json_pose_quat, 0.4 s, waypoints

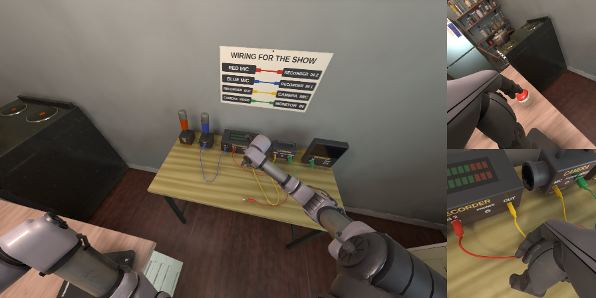R 472 -498 82, 39 41 -82, -27 -80 -53, 26, tips 15 26 124, 22 68 125, 5 68 125, -11 40 66, -27 38 59. L 586 205 310, 9 -4 -100, -93 -36 -7, 96, tips 15 12 123, 26 -105 124, 5 -106 125, -16 -106 122, -40 -102 103. Base. Head -46 49. Camera 215 -56 780, 46 -47 -75, -72 -70 0
{"right": {"position": [0.472, -0.498, 0.082], "rotation": [0.253, -0.936, 0.188, -0.157], "gripper": 0.026, "thumb": [0.015, 0.026, 0.124], "index": [0.022, 0.068, 0.125], "middle": [0.005, 0.068, 0.125], "ring": [-0.011, 0.040, 0.066], "little": [-0.027, 0.038, 0.059]}, "left": {"position": [0.586, 0.205, 0.310], "rotation": [0.008, -0.822, 0.567, -0.048], "gripper": 0.096, "thumb": [0.015, 0.012, 0.123], "index": [0.026, -0.105, 0.124], "middle": [0.005, -0.106, 0.125], "ring": [-0.016, -0.106, 0.122], "little": [-0.040, -0.102, 0.103]}, "base": [0.000, 0.000, 0.000], "head": [-0.797, 0.852]}

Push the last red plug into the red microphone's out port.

{"right": {"position": [0.404, -0.464, 0.076], "rotation": [0.166, -0.980, -0.021, -0.110], "thumb": [0.014, 0.027, 0.124], "index": [0.023, 0.068, 0.125], "little": [-0.027, 0.038, 0.060]}, "left": {"position": [0.586, 0.204, 0.310]}}
